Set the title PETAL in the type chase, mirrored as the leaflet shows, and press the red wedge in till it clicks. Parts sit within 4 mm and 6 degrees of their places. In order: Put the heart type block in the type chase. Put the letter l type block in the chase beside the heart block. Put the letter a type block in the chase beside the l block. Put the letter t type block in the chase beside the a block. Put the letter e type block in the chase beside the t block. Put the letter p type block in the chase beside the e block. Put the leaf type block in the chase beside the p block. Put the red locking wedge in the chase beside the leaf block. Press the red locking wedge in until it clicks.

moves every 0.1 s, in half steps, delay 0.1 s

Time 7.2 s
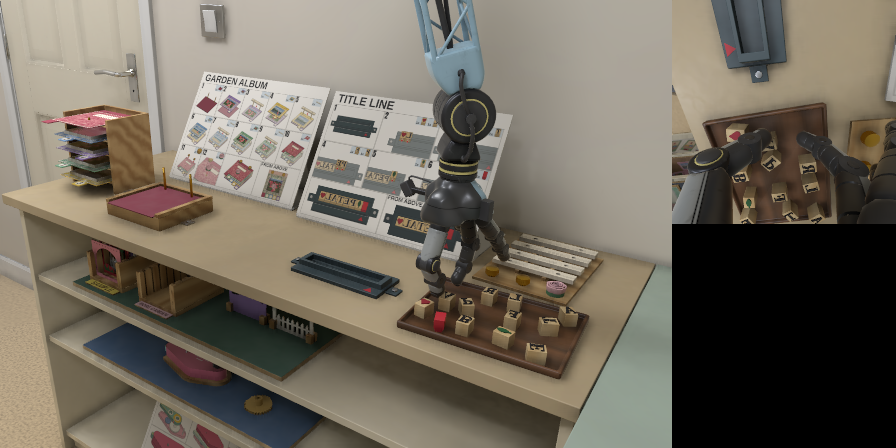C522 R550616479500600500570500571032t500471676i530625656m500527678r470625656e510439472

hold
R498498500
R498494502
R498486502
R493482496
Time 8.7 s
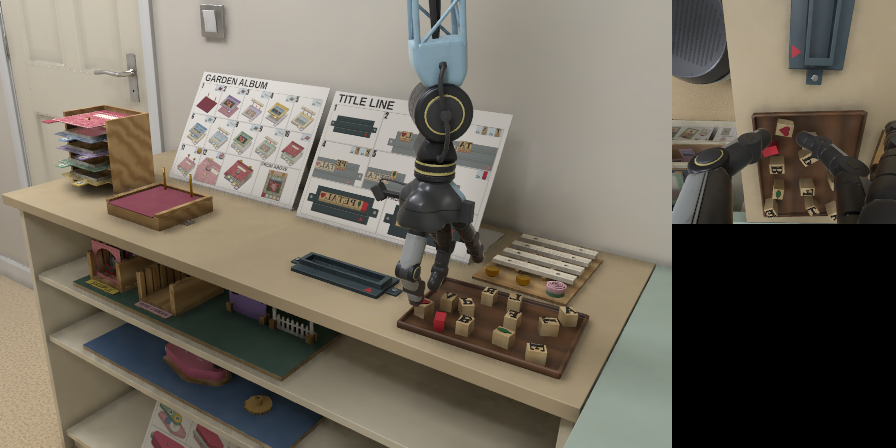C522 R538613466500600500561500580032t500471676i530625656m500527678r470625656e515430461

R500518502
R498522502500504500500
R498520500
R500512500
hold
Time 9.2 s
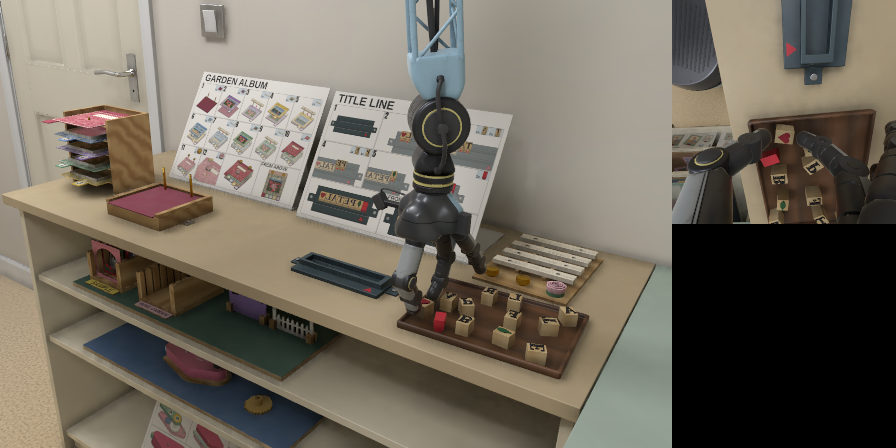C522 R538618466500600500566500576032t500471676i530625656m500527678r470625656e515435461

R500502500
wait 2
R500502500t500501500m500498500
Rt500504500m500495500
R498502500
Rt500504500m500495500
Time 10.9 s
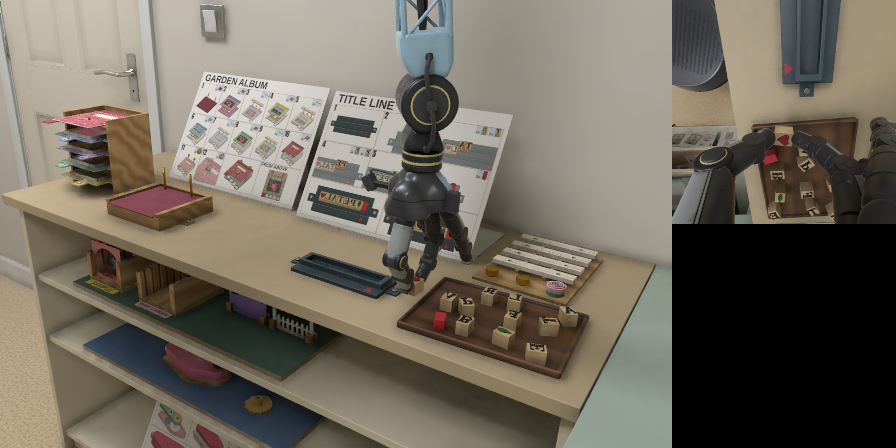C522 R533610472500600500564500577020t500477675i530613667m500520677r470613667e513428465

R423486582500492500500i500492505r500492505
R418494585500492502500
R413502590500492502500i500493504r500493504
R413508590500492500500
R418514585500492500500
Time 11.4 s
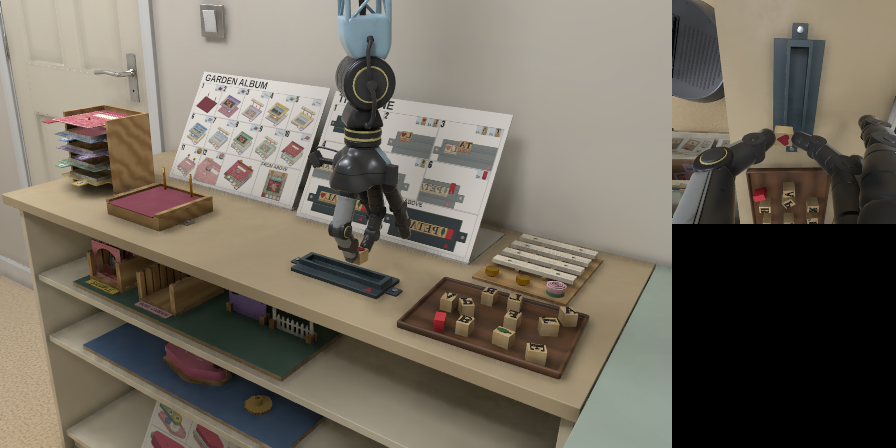C522 R511607494500600500558500581020t500477675i530602673m500520677r470602673e500423483

R426518578500492500500
R439518565500494500500i500498501r500498501
R453516549500496500500
R474508525
R492502509
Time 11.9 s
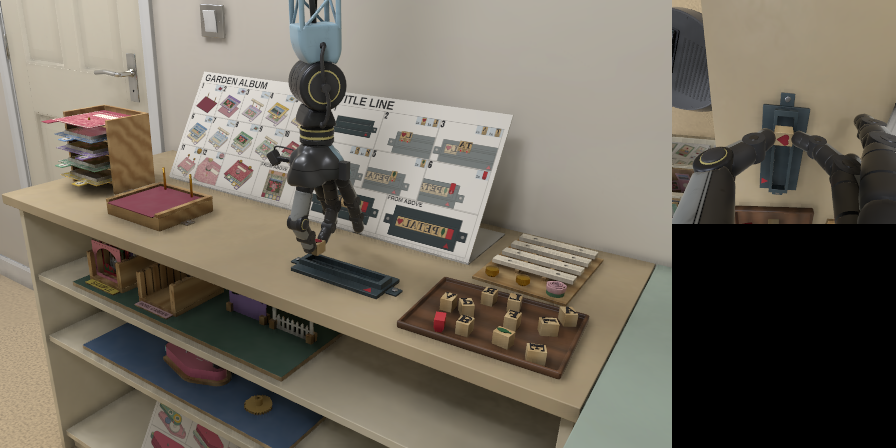C522 R494612511500600499554500584020t500477675i530599675m500520677r470599675e483427501

hold
hold
R502512498
R504522499500500502500
R502520500
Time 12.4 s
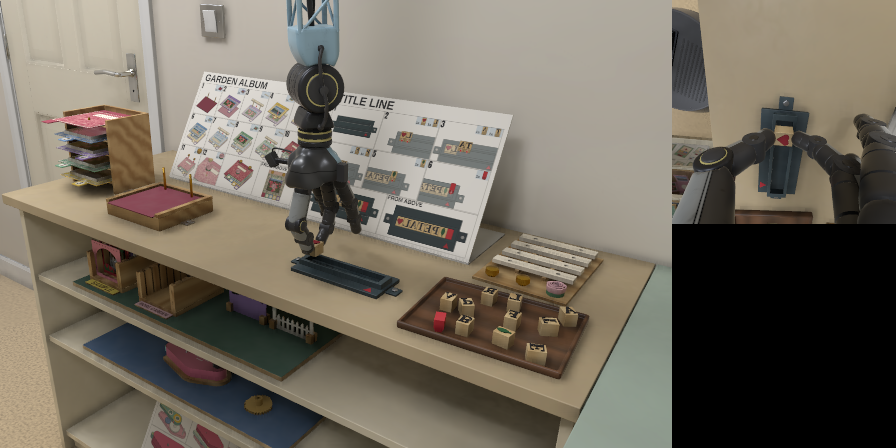C522 R494614511500600500554500584020t500477675i530599675m500520677r470599675e483429502

R499512504
R495508503
R496508501
R498508500
R498508500
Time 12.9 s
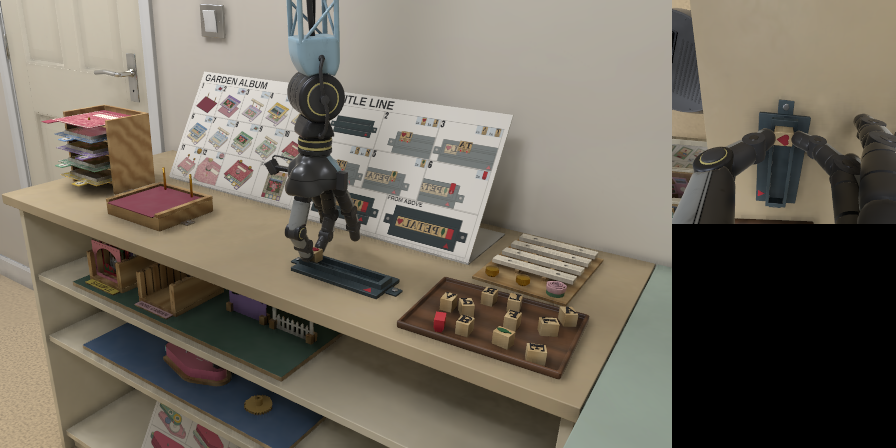C522 R493617511499600499554501584020t500476675i530599675m500520677r470599675e483433502

hold
hold
Rt500511496i500499500m500484494r500499500
R498504498t500504499m500494499
Rt500499500i500501500m500501500r500501500
R500504500i500501500r500501500
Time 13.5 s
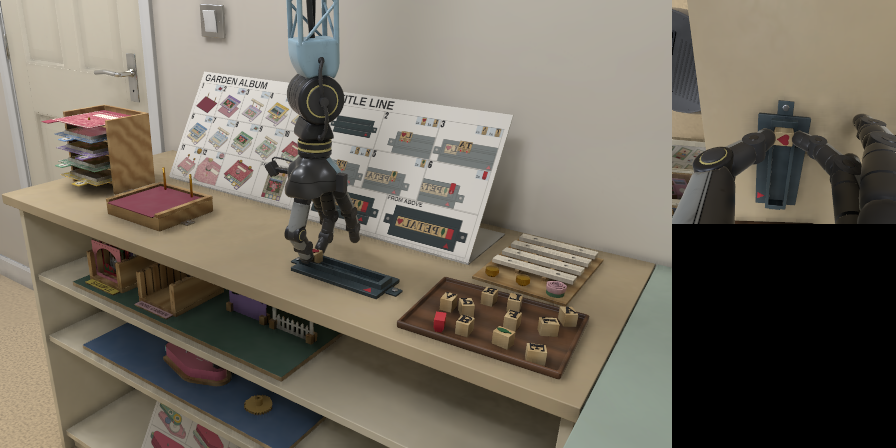C522 R493617512499600500554500584022t500476675i530598675m500521678r470598675e483433502

R500502500t500499500m500500499
Rt500499500
Rt500497500m500502500
Rt500496500m500503500
R500496500
R500490500t500499500
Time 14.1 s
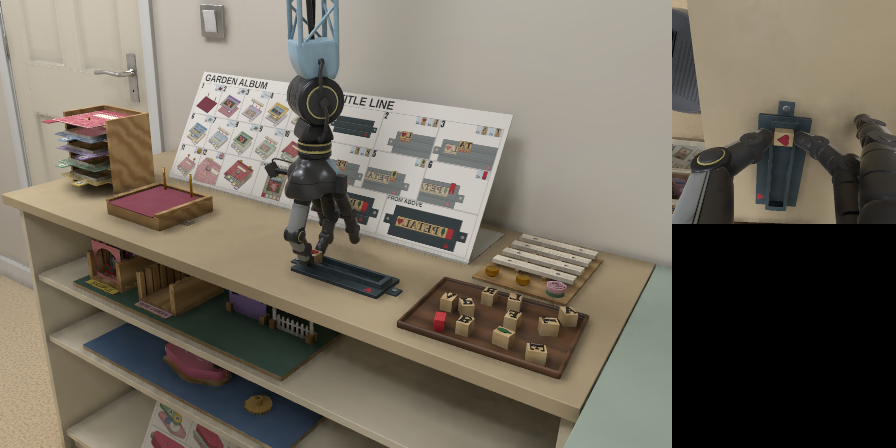C522 R493618511499600499554501584027t500473676i530599675m500524677r470599675e483434502

R500478500i500509494m500501500r500509494
R504468499i500514491m500501500r500514491
R519466490500498500500t500499500i500516490r500516490
R537470479i500516489r500516489
R556478469500498500500i500512490r500512490
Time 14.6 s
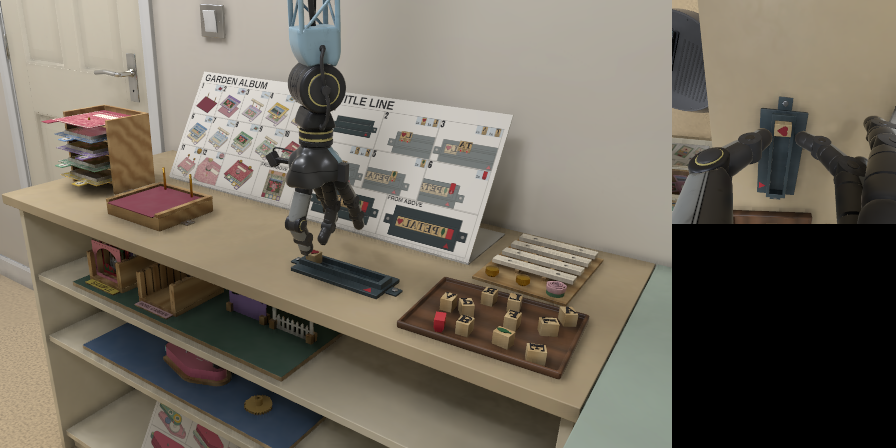C522 R495612511500600500553500585031t500472676i530611668m500526678r470611668e483428501

R572482462500496500500i500508493r500508493
R585486455500496500500i500505496r500505496e545496454
R594490451502496500500m500501500e548500449
R601496448502496500500i500501499r500501499e551506443
R606498443500496498500
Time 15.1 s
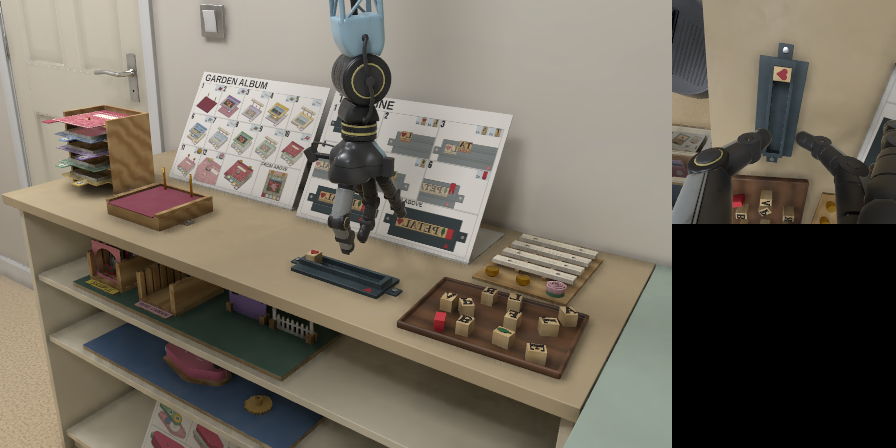C522 R515607501500600500551500586032t500471676i530625657m500526678r470625657e494425490

R611500442500494498500
R613502442502494498500
R613504442502496498500
R609508442502496498500
R602510444502496498500
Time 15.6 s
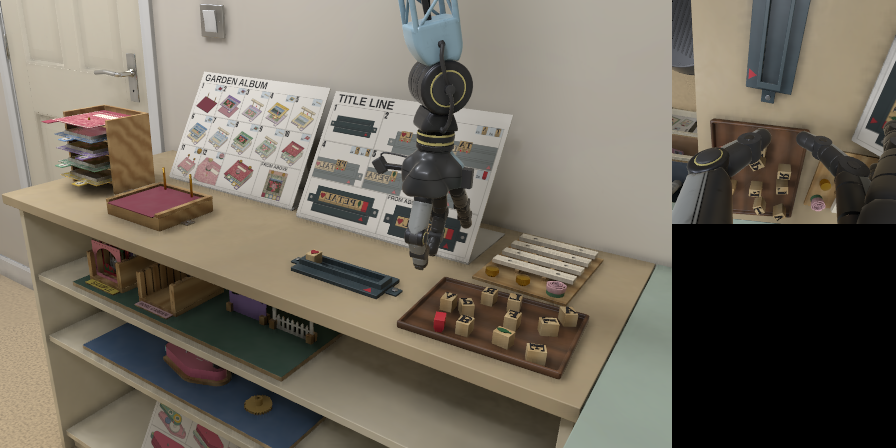C522 R545608486500600501546499589033t500471676i530624657m500527678r470624657e508429474

R597510447500496498500
R588512453500496498500e523540460
R578514462502496498500
R560516470
R547514473500498498500
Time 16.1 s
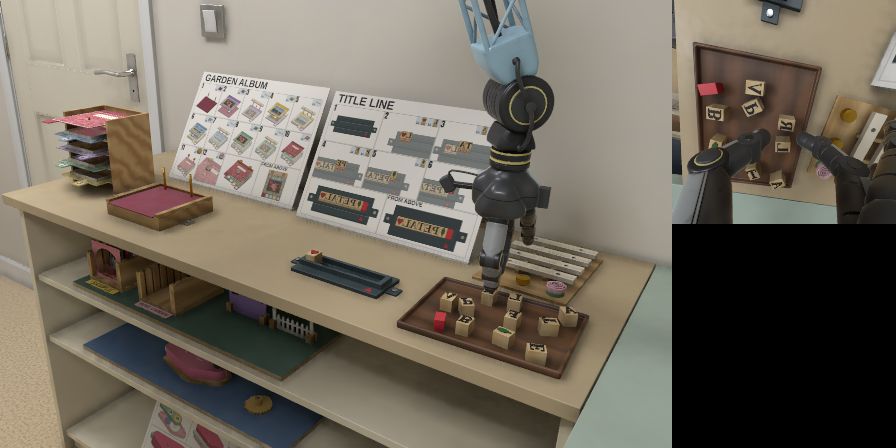C522 R570611474500600502543498590033t500471676i530624657m500527678r470624657e516440461

R525508487
hold
hold
R500498500500500498500
hold
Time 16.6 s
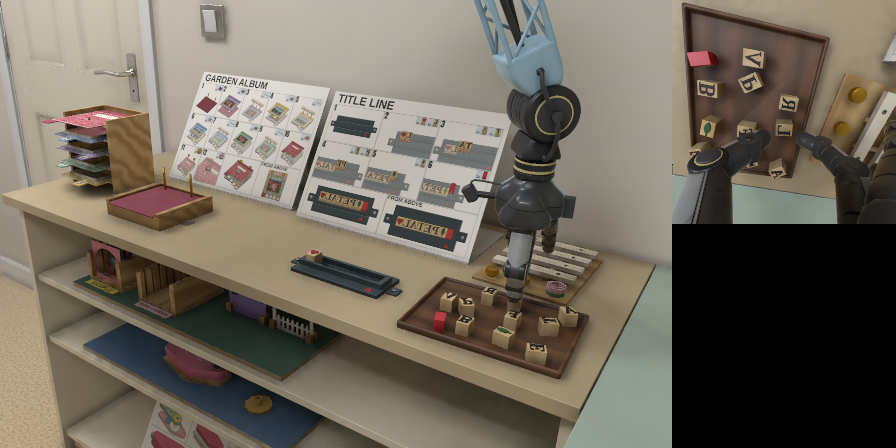C522 R576613471501600503542497591033t500471676i530624657m500527678r470624657e518444457

hold
R498508500
R500514500
R500520500
R500522500
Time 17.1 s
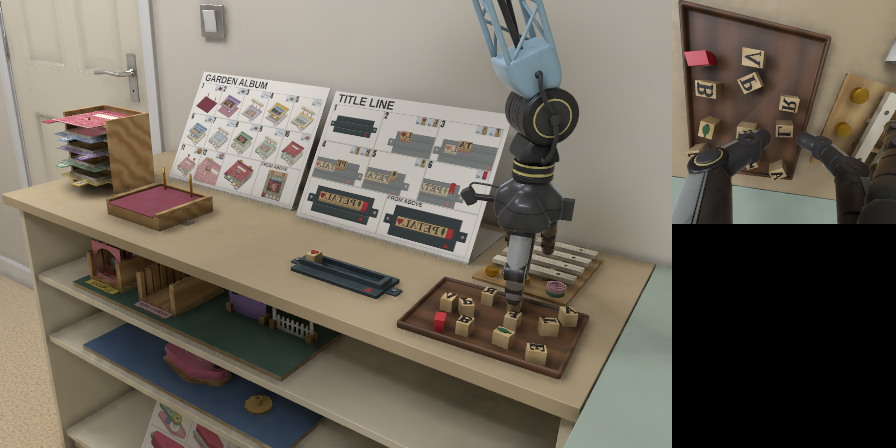C522 R576614470501600503542497591033t500471676i530624657m500527678r470624657e518446457

R498520500
R500512500
R502504500
hold
hold
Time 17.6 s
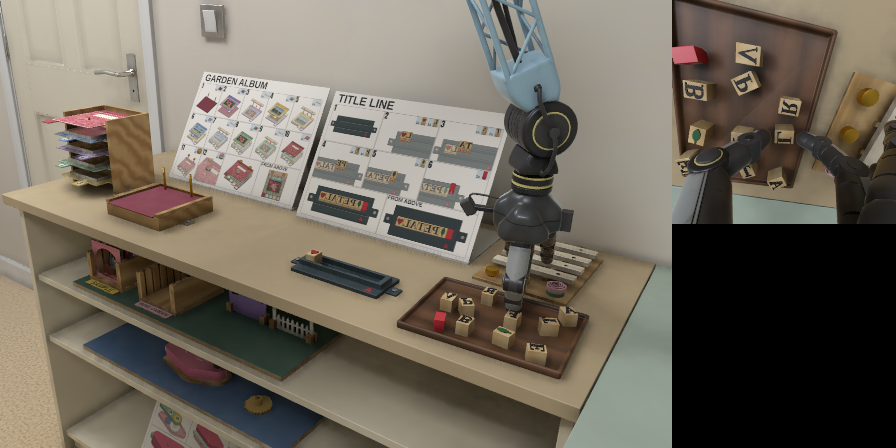C522 R576618471501600503542497591033t500471676i530624657m500527678r470624657e518450457

R498502500t500501500m500499500
Rt500505500m500496500
hold
Rm500496500
Rt500505500m500496500
Rm500496500
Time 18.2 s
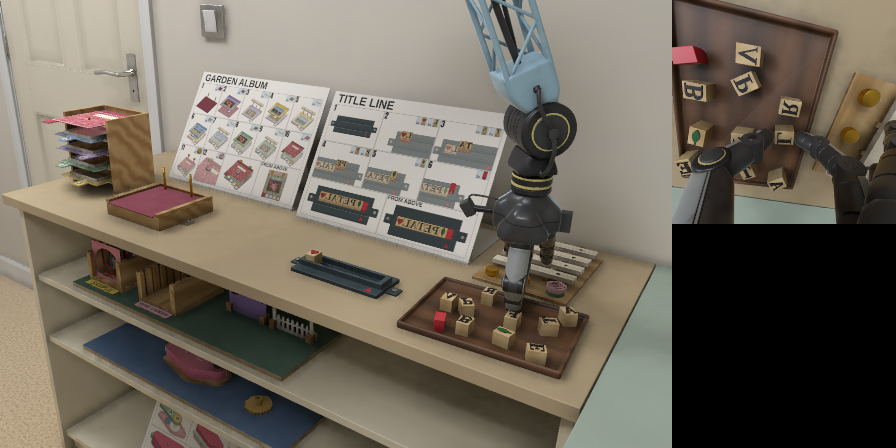C522 R576619470501600503542497591025t500475676i530624657m500523678r470624657e518450457

R500496500t500501500m500499500
R500488500t500505498i500497503m500491497r500497503
R500478500t500511496i500493506m500482493r500493506
R498470502t500514494i500493506m500477490r500493506
R479466510i500492506m500479491r500492506
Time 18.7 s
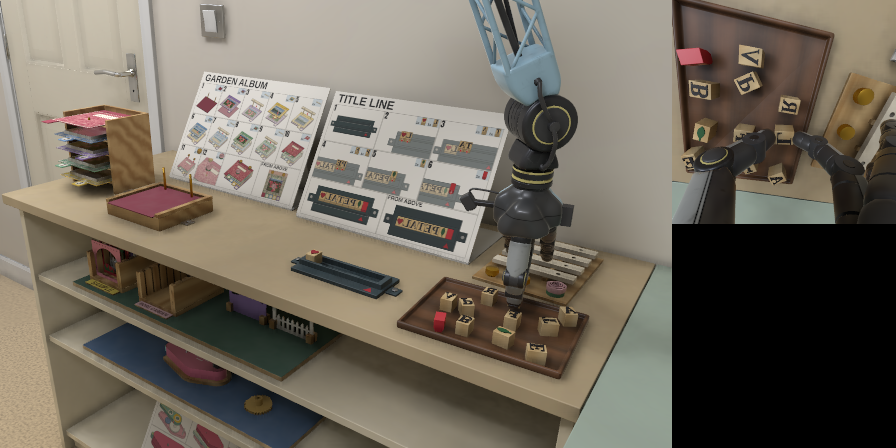C522 R576615471502600503542497591021t500477676i530620661m500521677r470620661e518447457

R458464522500502500500t500515495i500492506m500478492r500492506
R436468533500506500500i500492506r500492506
R422472540500506502500i500492505r500492505
R408480546500506502500t500514495i500492505m500478491r500492505
R397486550498508502500i500492505r500492505
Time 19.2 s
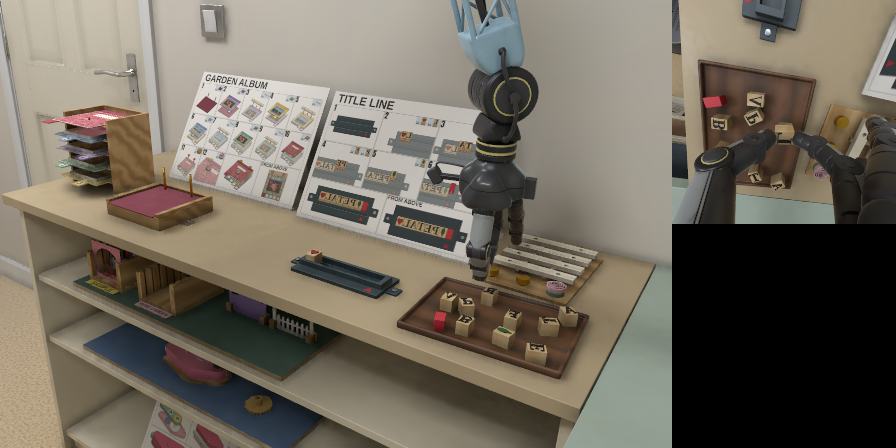C522 R561607478502600503545497589020t500478675i530609669m500521678r470609669e515434463

R388494556498508502500i500492505r500492505
R385496559500508500500i500492504r500492504
R383502559500508500500
R383506557500506502500
R386510555500506502500i500496501r500497501
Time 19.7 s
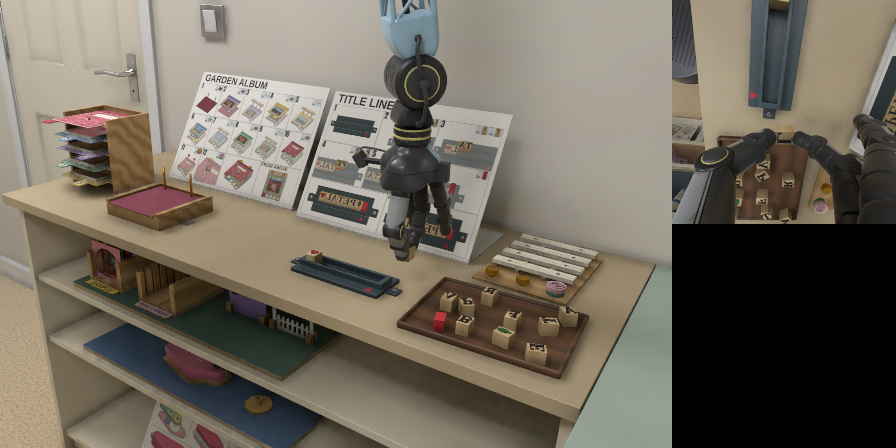C522 R531606492502600503552497585020t500478675i530598675m500521678r470598675e505425477

R393512553500508502500
R404514547500506502500
R413516543500506502500
R429516534
R447514526500504500500
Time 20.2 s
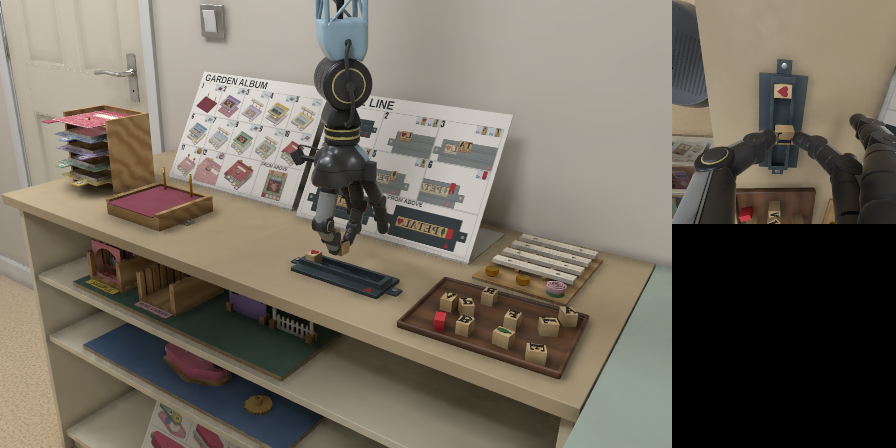C522 R504610505501600502557498582020t500478675i530594676m500521678r470595676e493425492

R472508515
hold
hold
hold
R498508500502498498500
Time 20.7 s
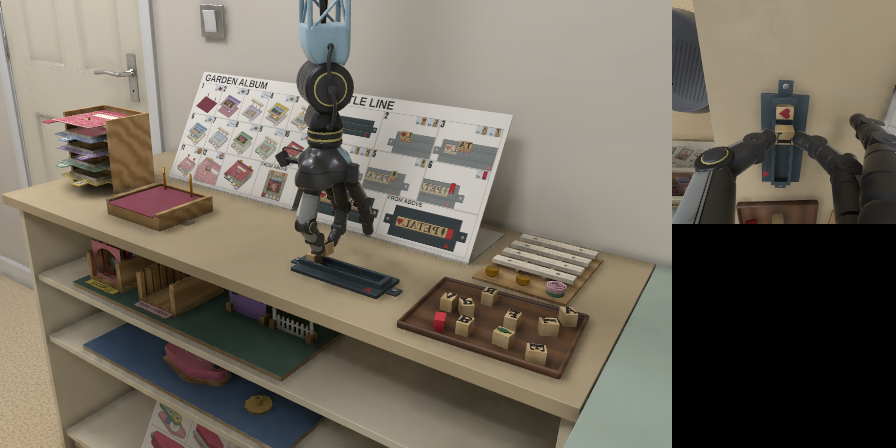C522 R499611507502600502558498581020t500478675i530594676m500521678r470595676e489427496

R498518502505498497500
R498520500
R500514500
R497510503
R497510503
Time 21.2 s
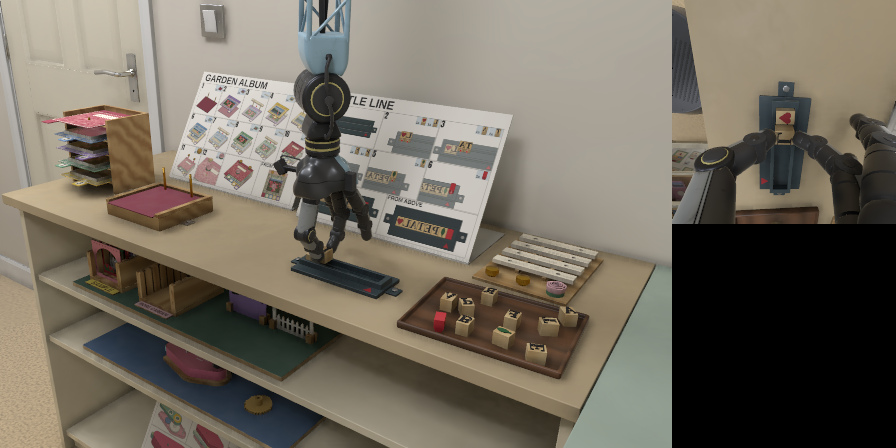C522 R498615507503600504557495582020t500478675i530594676m500521678r470595676e492430494

R498510502
R498508502
R496508501
R498506500
R500504500
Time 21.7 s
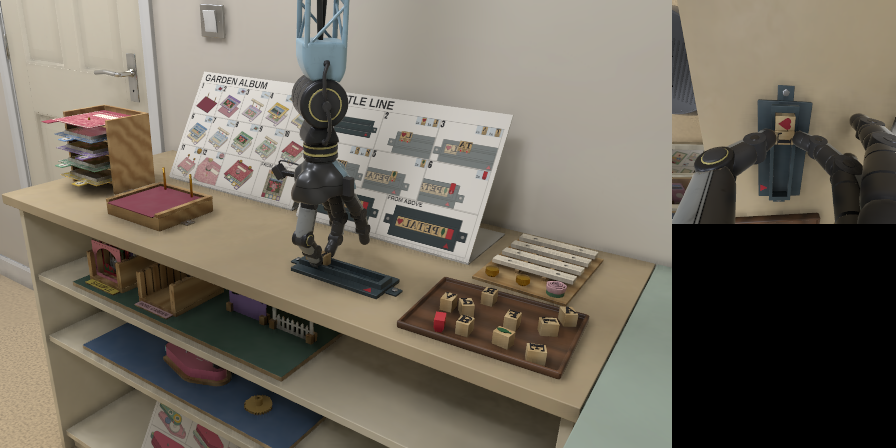C522 R497617508503600504557495582020t500478675i530594676m500521677r470595676e491433494

hold
hold
Rt500510496m500483493
R498502498t500504499m500494498
R500504500t500499500m500501500
R500504500
